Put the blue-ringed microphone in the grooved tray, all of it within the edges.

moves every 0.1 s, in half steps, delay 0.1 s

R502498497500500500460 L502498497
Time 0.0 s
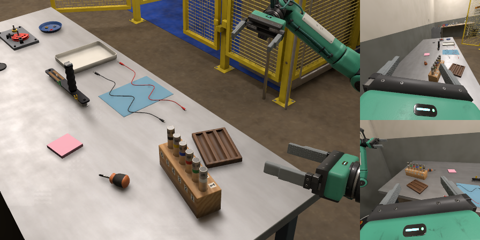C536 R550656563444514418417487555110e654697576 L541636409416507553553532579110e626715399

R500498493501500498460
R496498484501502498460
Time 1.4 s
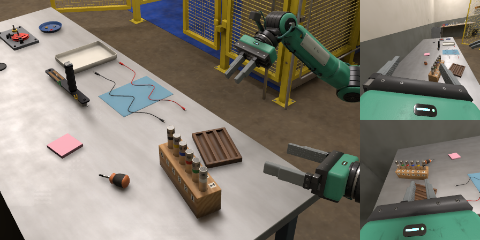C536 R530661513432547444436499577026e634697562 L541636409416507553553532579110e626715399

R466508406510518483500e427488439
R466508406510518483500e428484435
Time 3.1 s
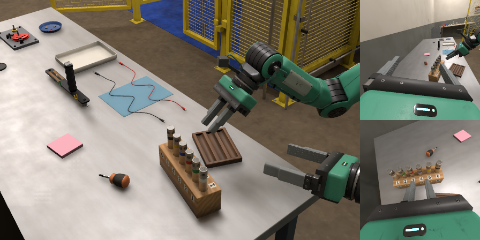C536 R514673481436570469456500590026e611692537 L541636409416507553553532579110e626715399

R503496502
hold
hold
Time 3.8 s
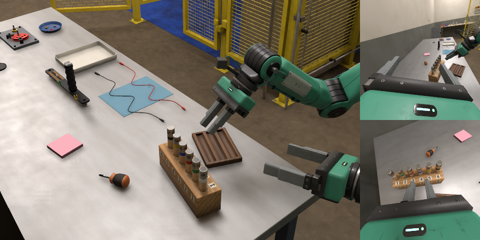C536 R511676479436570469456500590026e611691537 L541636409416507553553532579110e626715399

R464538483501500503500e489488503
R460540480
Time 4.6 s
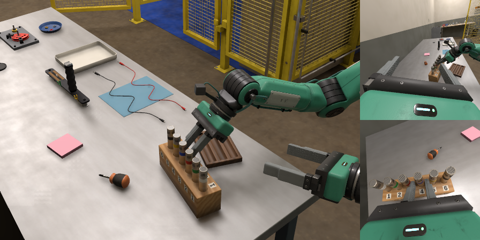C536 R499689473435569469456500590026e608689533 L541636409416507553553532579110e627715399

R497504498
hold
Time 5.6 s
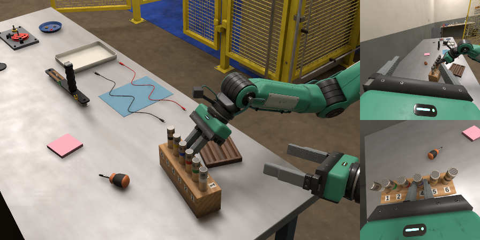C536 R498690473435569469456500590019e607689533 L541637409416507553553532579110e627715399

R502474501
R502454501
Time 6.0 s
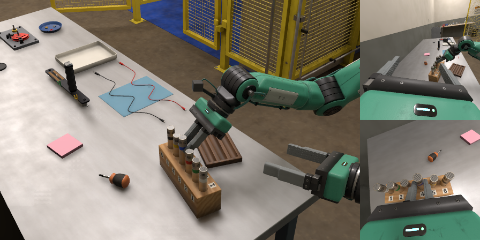C536 R498682473435569469457500590019e604685535 L541637409416507553553532579110e626715399

R504420505498500499500e469460512
R508430510490502494500
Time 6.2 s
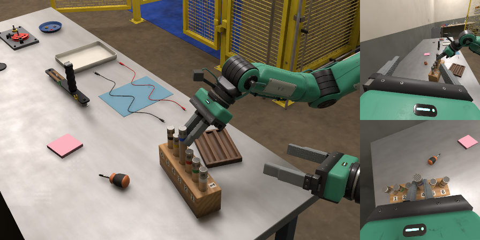C536 R498674473435569469457500590019e601681537 L541637409416507553553532579110e626715399

R511446516481508489500
R515470526474512484500
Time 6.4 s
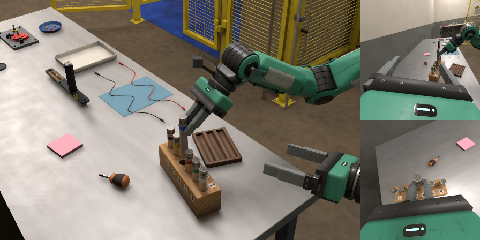C536 R499668475437570466459508591019e600679537 L541636409416507553553532579110e626715399

R516486528471512482500
R517498529470512480500
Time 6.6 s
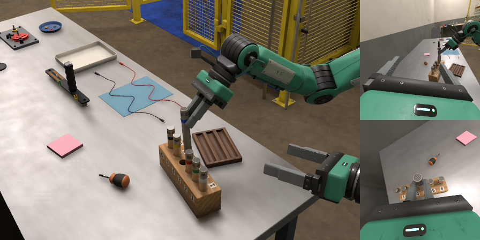C536 R501666478440570461464520591019e600680537 L541636409416507553553532579110e626715399

R518504528471514478500
R518506528474514477500
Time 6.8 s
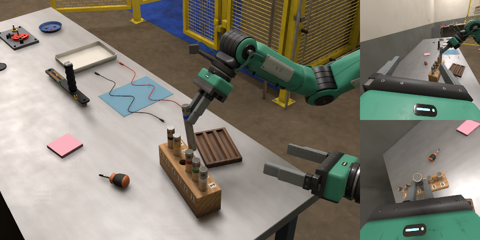C536 R502667481444570456471533590019e602682538 L541636409416507553553532579110e626715399

R517506527475514475500
R516506528476514474500
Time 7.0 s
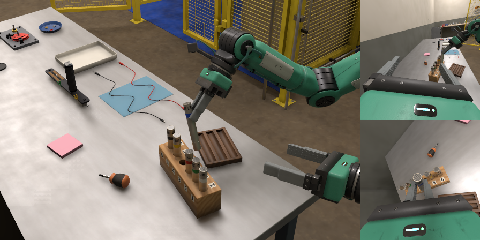C536 R504668483448571452479543588019e603683538 L541636409416507553553532579110e626715399

R517506529476514474500
R517506529479514473500e506508494
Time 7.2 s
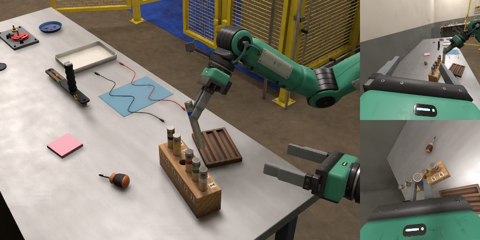C536 R505669486453571449488553584019e604684538 L541636409416507553553532579110e626715399

R517506529480514471500
R518506528480514471500
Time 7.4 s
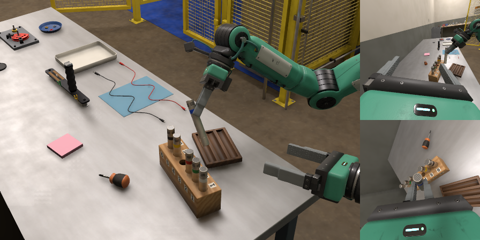C536 R507670490457572445498560580019e604684537 L541636409416507553553532579110e626715399

R518508528482514472500
R520508529483514471500
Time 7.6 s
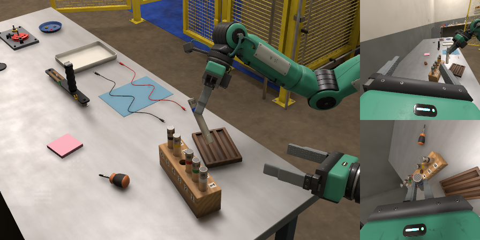C536 R509671493462572442509565576019e605685538 L541636409416507553553532579110e626715399

R519508530484514469500
R517508529487516468500
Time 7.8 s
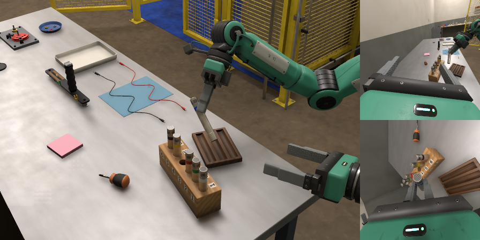C536 R511672496467573440520568571019e605685538 L541636409416507553553532579110e626715399

R518510528488516467500
R518512528489514468500e498492518
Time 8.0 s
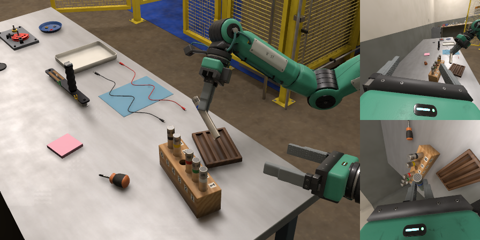C536 R512673499473574438533568566019e605684539 L541636409416507553553532579110e626715399

R517514527489514468500e501486540
R517518527492516467500e503480553
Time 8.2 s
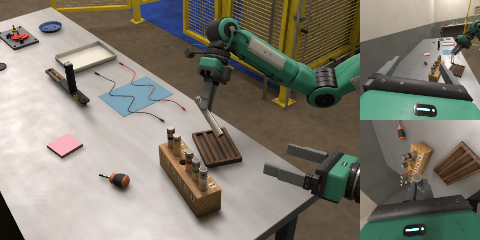C536 R514675501478574437544565561019e605683543 L541637409416507553553532579110e626715399

R517518527492516467500e504480551
R516520524492516467500e503482542
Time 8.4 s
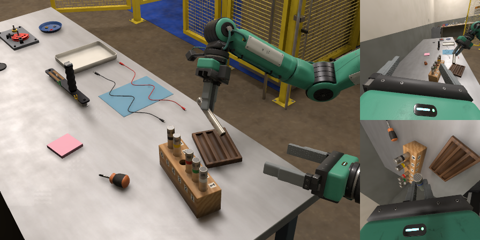C536 R515677504484575436555561557019e605681548 L541636409416507553553532579110e626715399

R515522521495516466500e501482536 L503498499
R515524521498516466500e500480531
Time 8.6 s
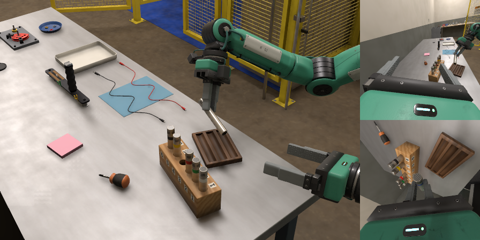C536 R517680507489575435566555552019e606680552 L541636409416507553553532579110e626715399

R514526520499516467500e499478528
R513528517499516467500e497484517
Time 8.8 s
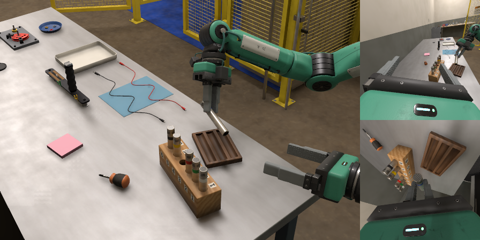C536 R518683509495576435575546547019e606678555 L541636409416507553553532579110e626715399

R512530515499516467500e495484516
R512530512502516466500e493482515
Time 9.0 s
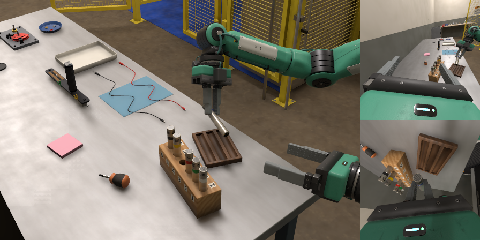C536 R519686510500576435583536542019e606677557 L541636409416507553553532579110e626715399

R510530511504518467500e490482508
R509530508505518468500e491484504
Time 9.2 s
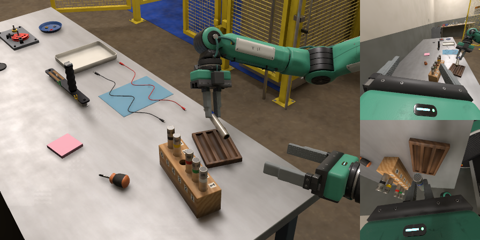C536 R520690512506576436590525537019e605675558 L541636409416507553553532579110e626715399

R509532505507516469500e488480504
R507528504508514472500e486482501
